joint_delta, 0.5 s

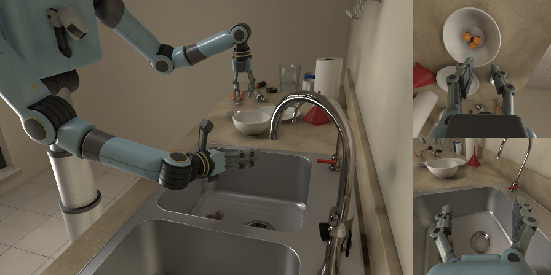R joints 25 -7 50 79 -60 71, 583 32 297, 40 90 -19, 92 -37 14, 101. L joints 26 28 84 23 -108 -92, 496 447 344, 4 6 -100, -100 -4 -4, 33. Torso joints 666. Camera 780 -700 675, -34 85 -40, 94 35 -6

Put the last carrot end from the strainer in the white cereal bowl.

done
